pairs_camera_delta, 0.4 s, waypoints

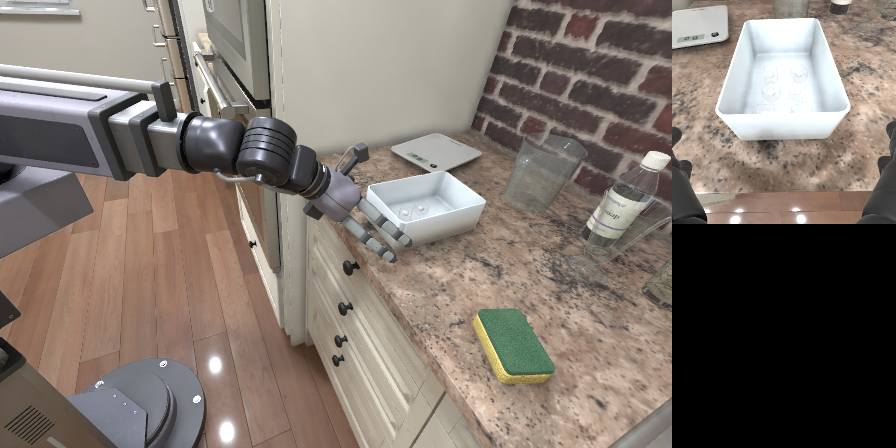R 68 -13 597, 65 33 68, 42 59 -69, 126, tips 18 -99 129, 18 100 130, -18 100 130, -18 -100 130. Camera 1313, 7 -78 -63

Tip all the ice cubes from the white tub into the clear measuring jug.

position x=+28 y=-7 z=+9 rotation rx=-0.3 ry=+0.1 rz=-0.1 thumb thumb_x=+0 thumb_y=+15 thumb_z=+11 index index_x=+0 index_y=-15 index_z=+10 middle middle_x=+0 middle_y=-15 middle_z=+10 ring ring_x=+0 ring_y=+15 ring_z=+10
